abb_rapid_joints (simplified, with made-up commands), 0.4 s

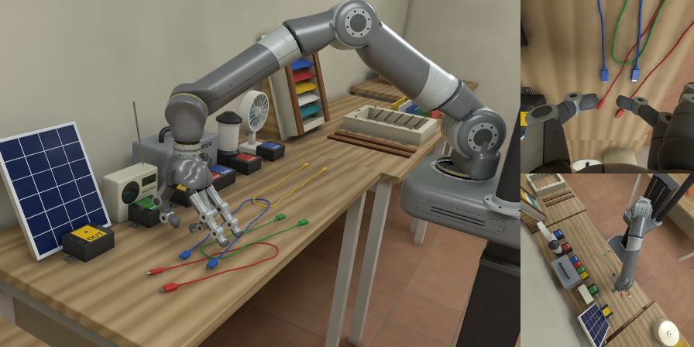R joints -32 51 14 75 -25 64 -156, 556 447 85, -5 6 -100, -100 -6 5, 28, tips 0 -27 158, 30 125 157, 0 25 160, -30 125 157. Torso joints 795. Base. Camera -93 1257 646, 46 -81 -37, -85 -52 9
MoveAbsJ [-31.5,51.3,14.1,74.8,-25.1,64.4,-155.9], v10, fine, tool0;
g_MoveTo 28.0;
Set_thumb [0.0,-26.7,158.3];
Set_index [30.3,124.6,157.2];
Set_middle [0.0,24.7,160.2];
Set_ring [-30.3,124.6,157.2];
Set_torso [794.8];
Set_base [0.0,0.0,0.0];

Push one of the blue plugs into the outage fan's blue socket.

MoveAbsJ [-31.9,53.3,14.1,73.9,-25.1,62.9,-155.0], v50, fine, tool0;
Set_thumb [0.0,-26.5,158.2];
Set_index [30.3,124.9,156.8];
Set_middle [0.0,24.5,160.3];
Set_ring [-30.3,124.9,156.8];
Set_base [-0.2,0.0,0.0];
